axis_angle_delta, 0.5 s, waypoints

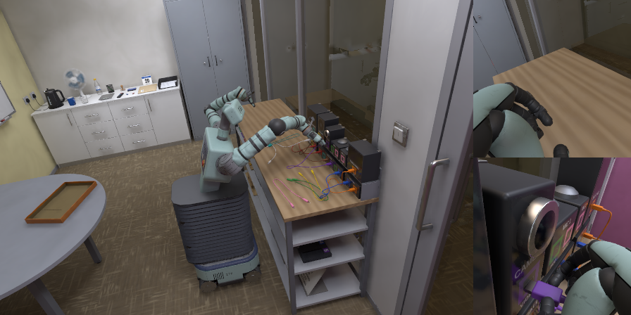R 703 -99 137, 57 7 -82, 11 -99 0, 5, tips 13 26 91, 15 50 92, 6 38 53. L 423 482 242, 52 -5 -85, -10 -100 0, 15, tips 14 -20 91, 14 -59 92, 6 -36 62. Base. Camera 42 -1586 1013, 8 87 -49, 98 -16 -13

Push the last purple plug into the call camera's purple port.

right position: -0.8 -0.1 0.1; rotation: -0.65 0.76 0.04 0.1; gripper: 0.0; thumb: 0.6 2.5 -1.6; index: 0.6 -2.5 -2.1; middle: 0.0 0.1 -0.2
left position: 0.0 0.0 0.0; thumb: 0.0 0.0 0.0; index: 0.0 0.0 0.0; middle: 0.0 0.0 -0.1
base: 0.0 0.0 0.0
